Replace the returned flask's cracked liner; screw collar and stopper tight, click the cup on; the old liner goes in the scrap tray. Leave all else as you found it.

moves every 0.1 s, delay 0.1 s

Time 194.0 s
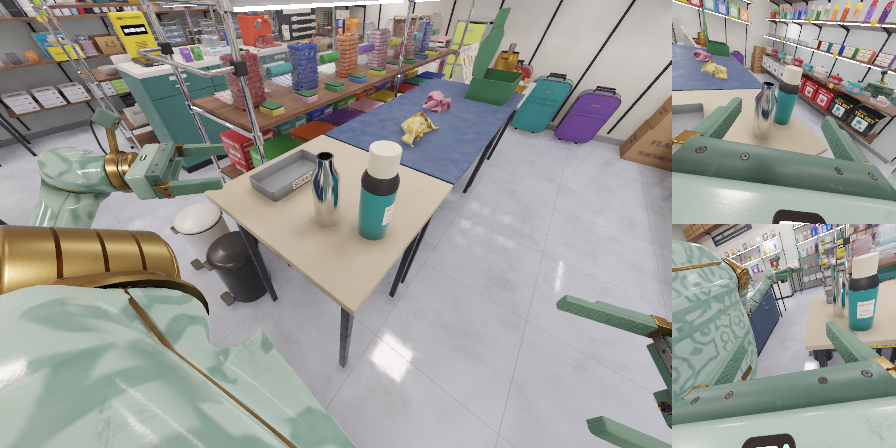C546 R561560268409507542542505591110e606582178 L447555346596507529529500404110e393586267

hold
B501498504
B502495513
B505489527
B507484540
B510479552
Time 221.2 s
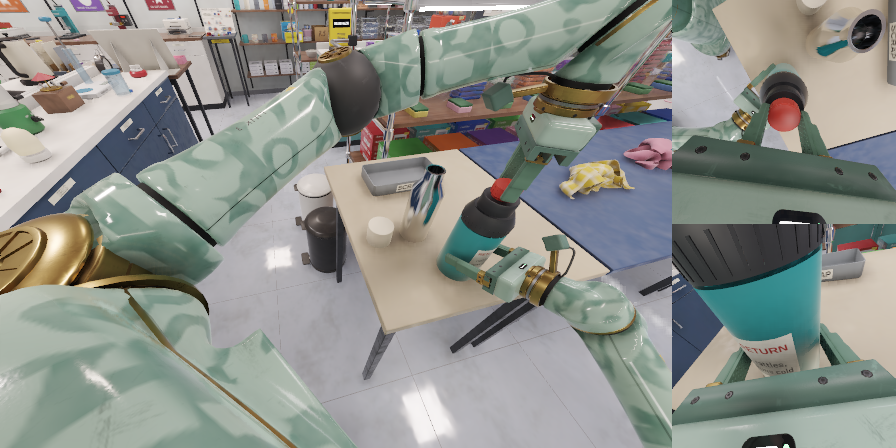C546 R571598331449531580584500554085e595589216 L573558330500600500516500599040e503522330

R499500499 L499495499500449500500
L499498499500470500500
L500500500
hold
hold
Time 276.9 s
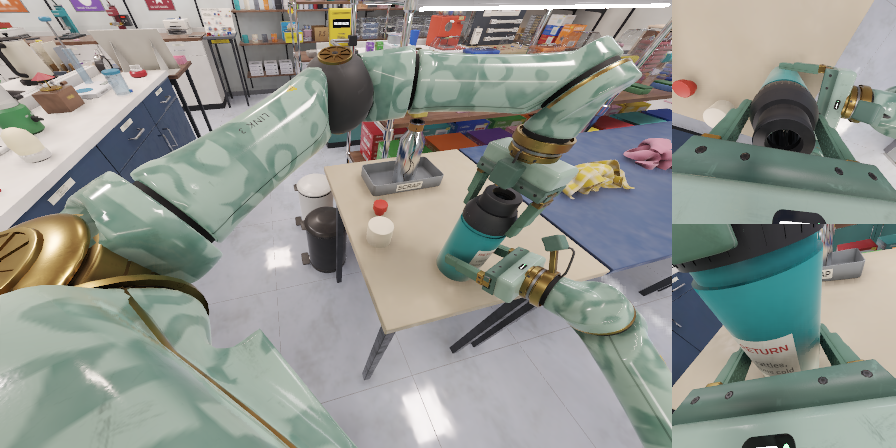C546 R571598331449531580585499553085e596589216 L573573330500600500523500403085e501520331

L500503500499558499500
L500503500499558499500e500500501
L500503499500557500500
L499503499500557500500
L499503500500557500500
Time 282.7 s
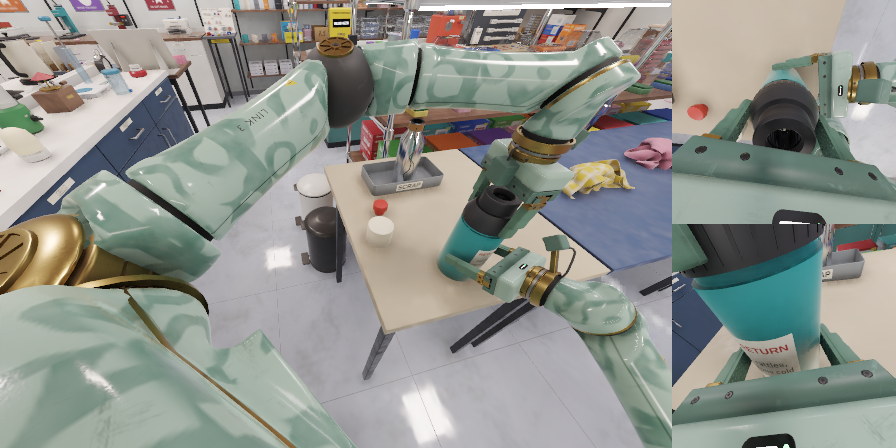C546 R571598331449531580584499554085e596589215 L573573330500600500497500400085e500518331

L500500499500554499500
L500500499500554499500
L500500499500554499500
L500500499500554499500
L500500499500554500500
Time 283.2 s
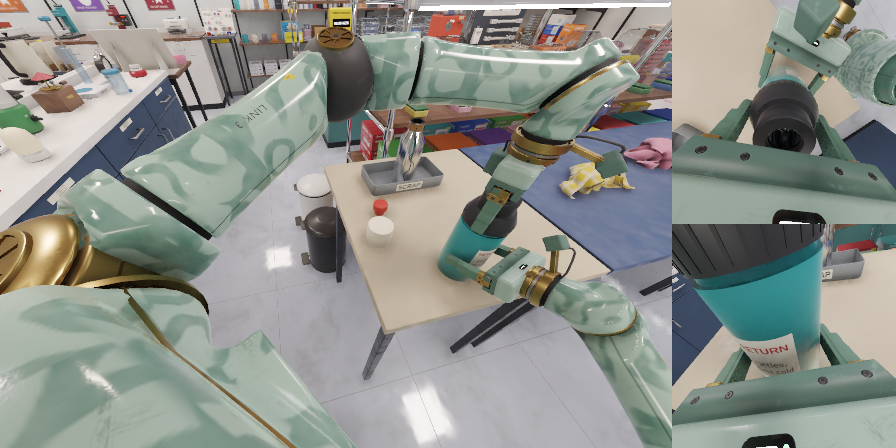C546 R571598331449531581585499553085e596589215 L573573330500600500416500446085e500516330

L500500499500554500500
L500500499499554499500
L499500499499554499500
L499500499500553499500
L500500499500538499500
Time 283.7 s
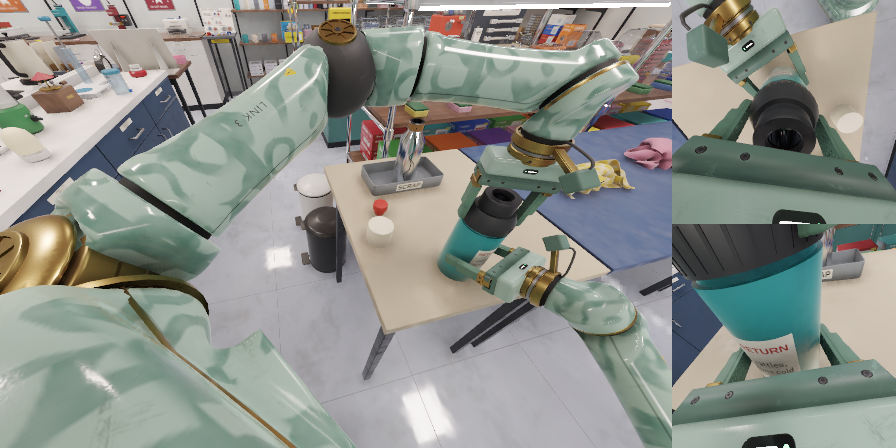C546 R571598331449531580584499554085e596589215 L573573330500600500408500539085e500514330

L500500499500518500500
hold
hold
L499500499499499499514
hold
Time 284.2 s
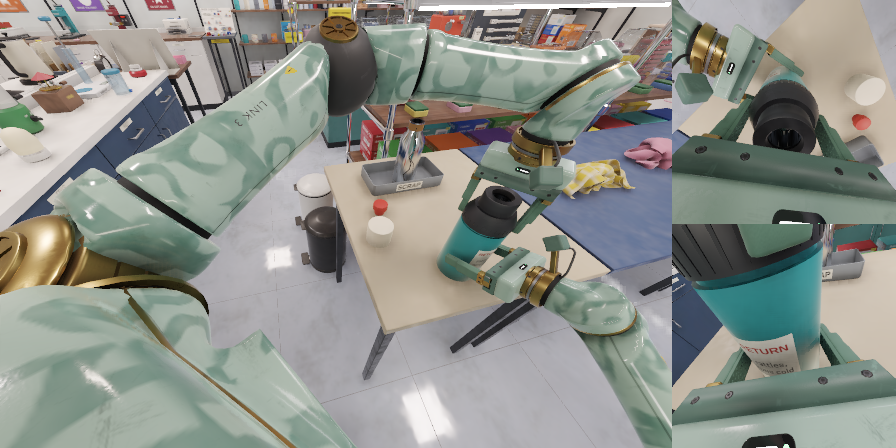C546 R571598331449531581584499553085e596589215 L573573330500600500421500561085e500514329

hold
hold
hold
L500499500500485500500e500503501
L500499500500465500500
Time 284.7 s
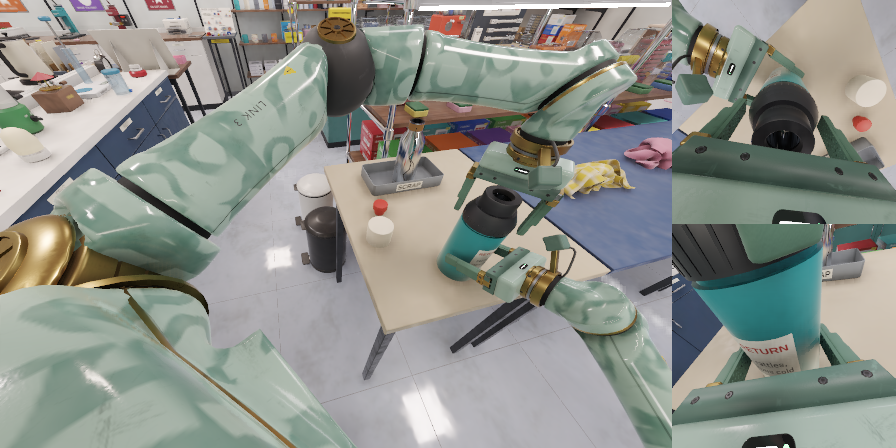C546 R571598331449531580585500553085e596589215 L573574330500600500416501554099e500515330

L499499500500451500500
L499499500500448501500
L500499500500447501500
L500499499500448500500
L499499499501447500500
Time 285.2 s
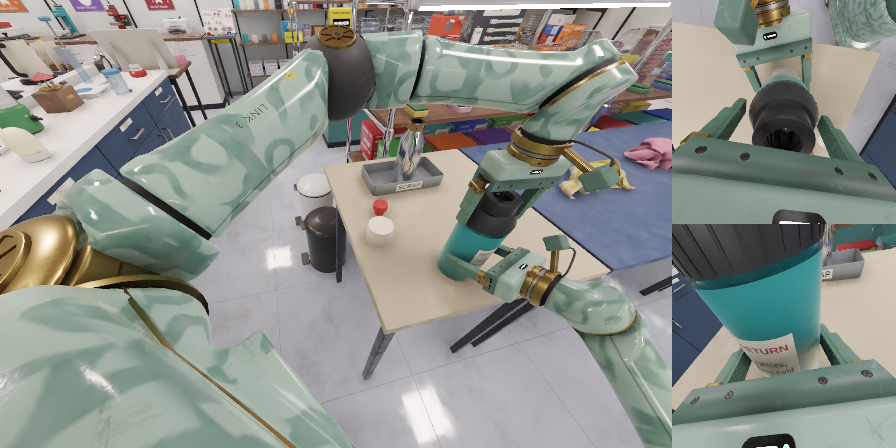C546 R571598331449531580585500553085e595589215 L573573330500600500406500467099e500516330

L499500500500447500500
L500500500500447500500e500506502
L500500500500448500500
L499499499500448500500
L499499499500448500500
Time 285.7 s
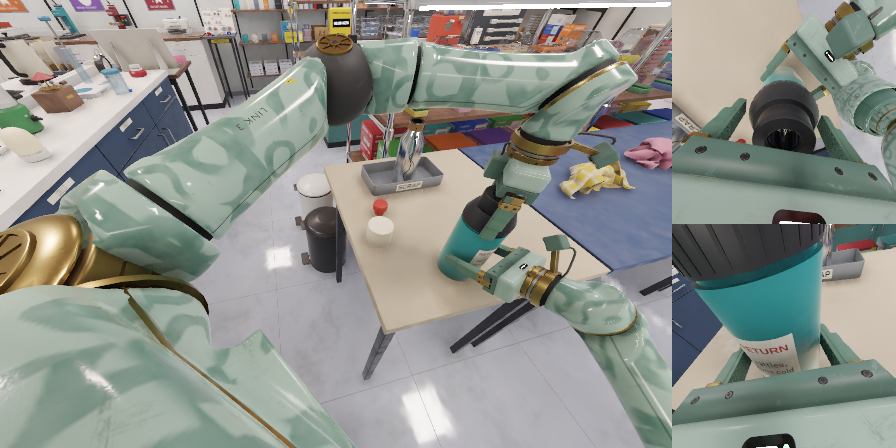C546 R571598331449531580585500553085e596589215 L573573330500600500471500404099e500518331

L499499500500447501500
L500500500500447501500
L500499499500447500500
L500499499500448500500
L499499500500448500500e501507502
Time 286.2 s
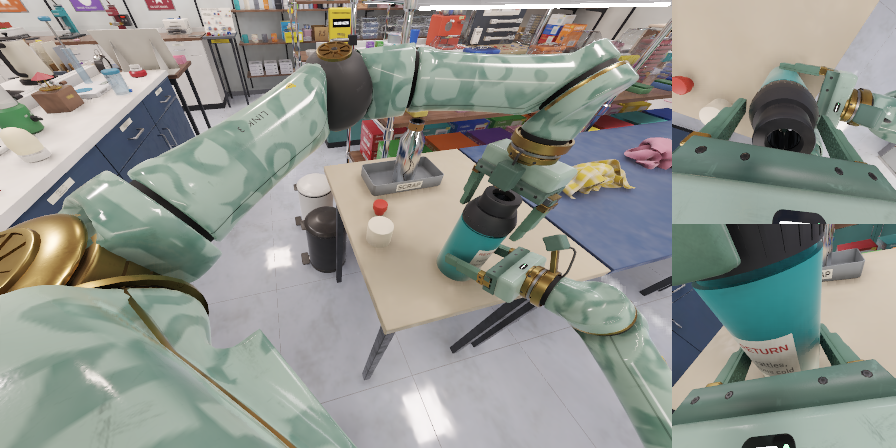C546 R571598331449531580585500553085e596589215 L573573330500600500561500421099e500520332

L500500500500448500500
L499500500500447500500
L499499499500448501500
L500499499500463501500
L500500499500483500500
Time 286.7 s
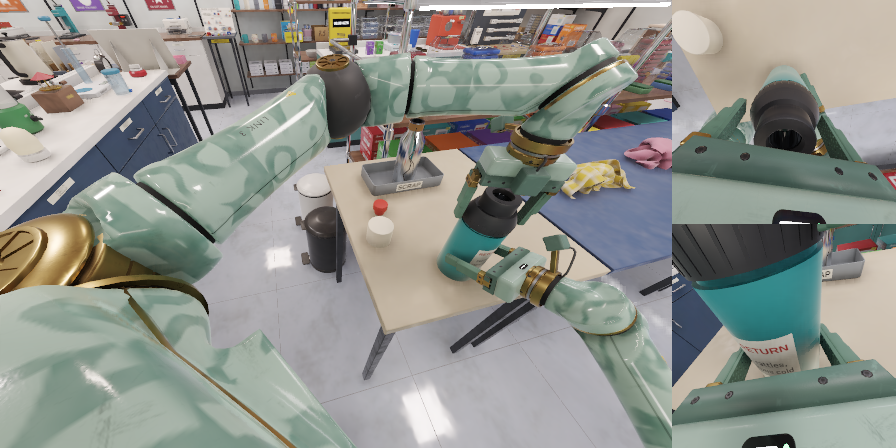C546 R571598331449531580585500553085e596589215 L573573330500600500600500495099e500523332

hold
L499499500500500500460
L500499499500500500460
L500499499500500500460
L499499499500500500490
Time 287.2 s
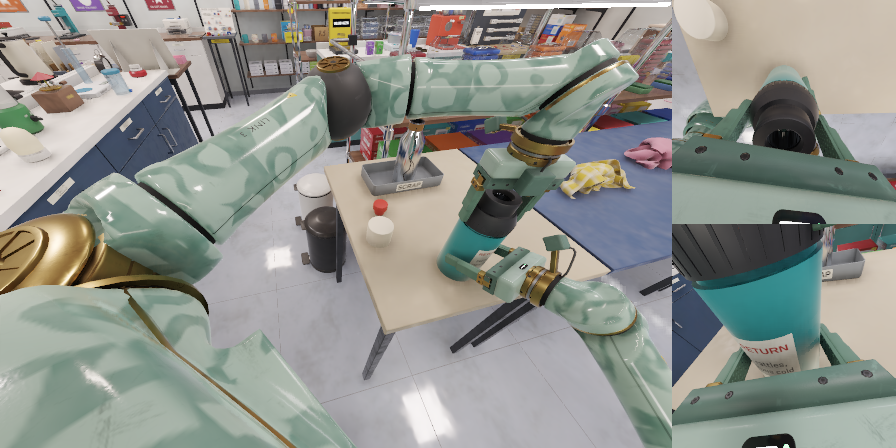C546 R571598331449531580584500553085e595589215 L573573330500600500600500499084e500523332

L499499499500501500490
L499499499500516500490
L499500499500537500500
L500500499500550500500
L500500499500554500500
L500500499500554499500
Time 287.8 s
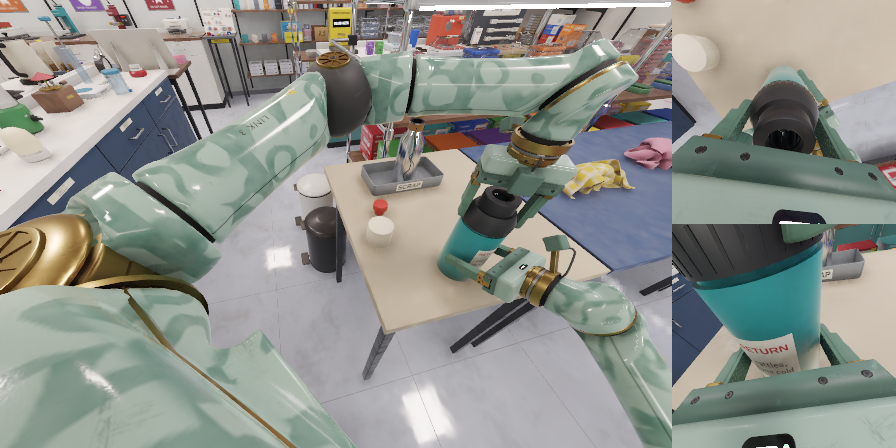C546 R571598331449531581585500553085e596590215 L573574330500600500586500449084e500521332

L499500500500554499500
L499500500500554499500
L500500499500555499500
L500500499500555499500
L500500499500554500500
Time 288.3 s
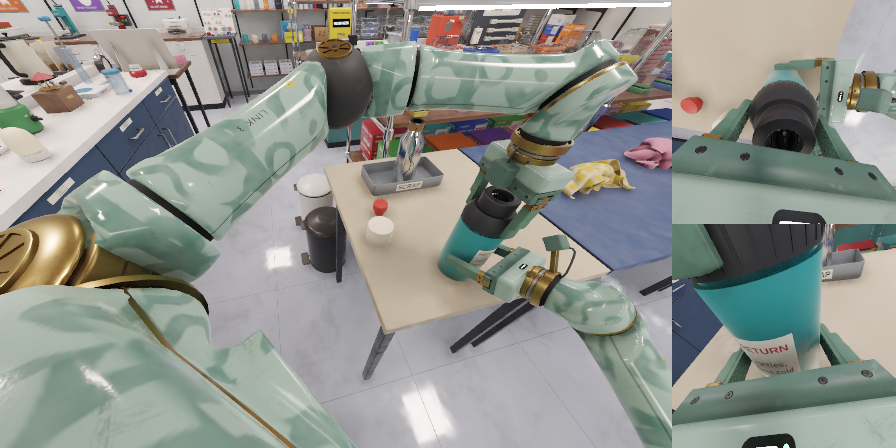C546 R571598331449531581584499553085e595589215 L573574330500600500506500400084e500518331

L500500499500554500500
L499500499500554499500
L499500499500554499500
L500500500499554500500
L500500499500555500500
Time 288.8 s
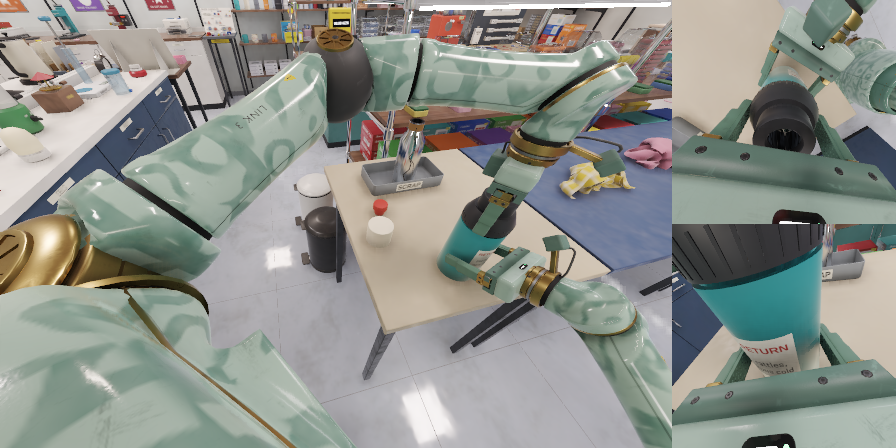C546 R571598331449531581584499554085e596589215 L573574330500600500421500439084e500516330

L499500499500554499500
L499500499500548499500
L500500499499540500500
L500500499500531500500
L500500499500523499500
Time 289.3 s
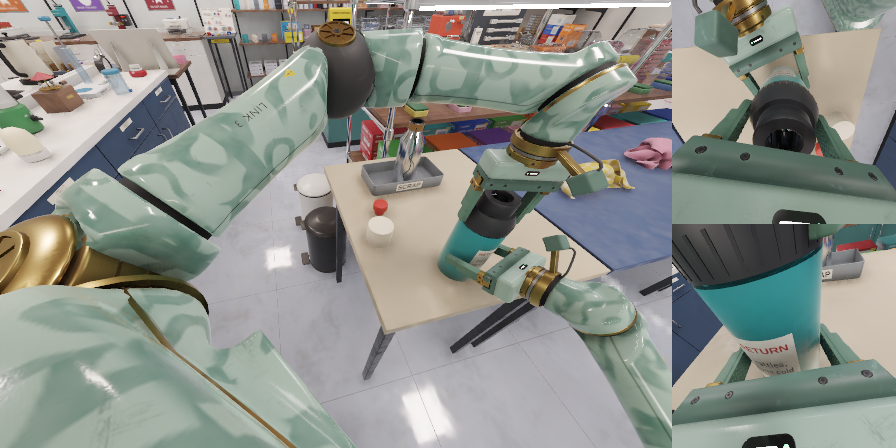C546 R571598331450531581585499553085e595590215 L573574330500600500403500522084e500515330

L499500499499514499500
L499500499
hold
R500499500500500500500 L500499500500500500500
hold
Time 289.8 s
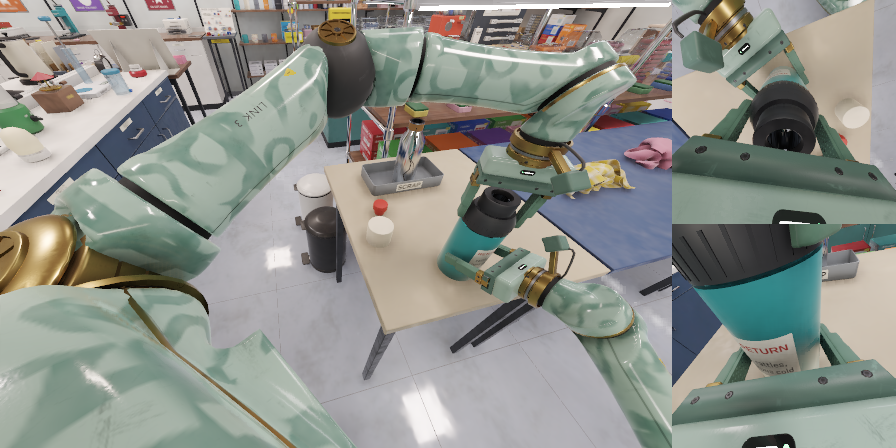C546 R572598331452531582586499550085e595590214 L573574330500600500405500530084e500515330

hold
hold
R499499499 L499499499
L499499499500500500519
hold
hold
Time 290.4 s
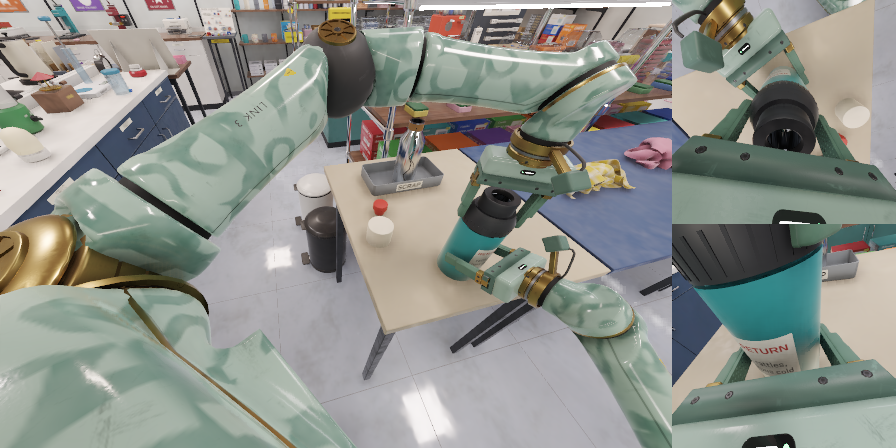C546 R572598331452531582586499550085e595590214 L573574330500600500405500530101e500515330

hold
L500497500
L500491500
L499483499
L499475499
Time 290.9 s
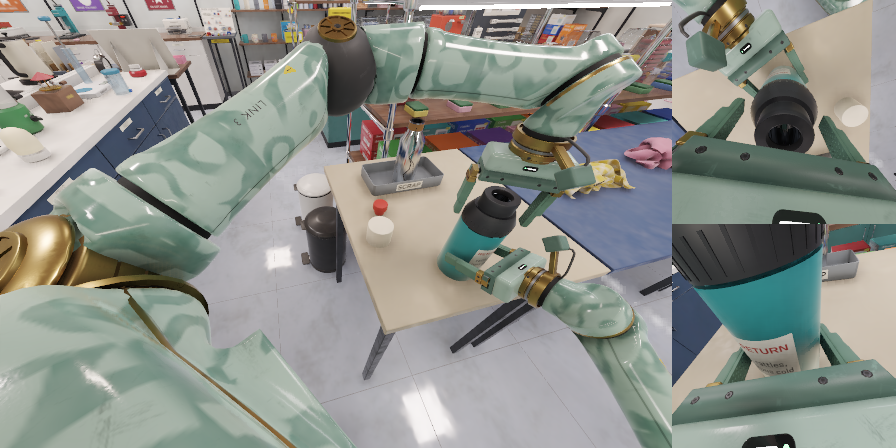C546 R572598331452531582586499550085e595590214 L573570330500600500405500530103e500513329

L499469499
L500466499
L499467501500490500495
L496470503500471500500
L492479508500456500494
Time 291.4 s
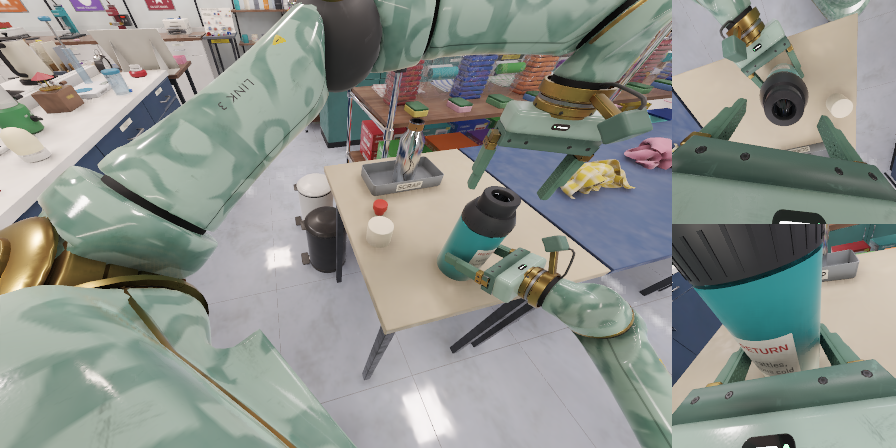C546 R572598331452531582586499550085e595590215 L572554330500600500401500513098e500505325

L486491515500449500500
L482503522500448500495
L478510525500448500500
L477514526500448500494
L477515526500447500500
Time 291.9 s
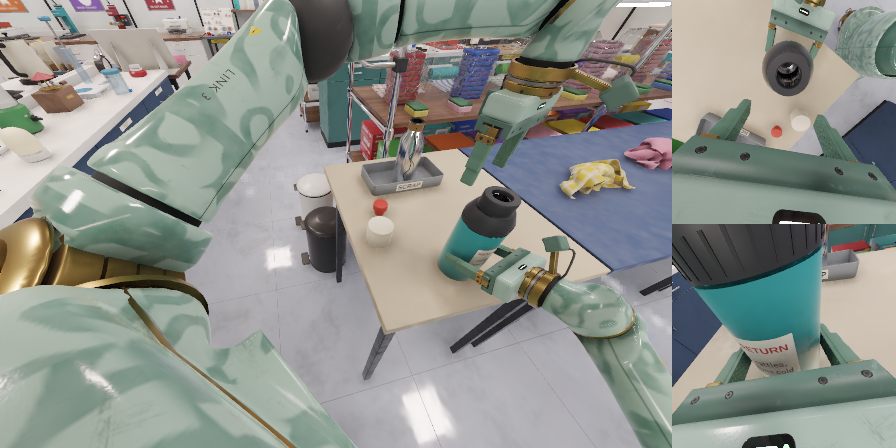C546 R572598331452531582586499550085e595590214 L563556341501600500430501429081e491506332

L477516526500447501496
L478517525500448501500
L479520524500448500496
L480522522500447500500
L481524521500447500500
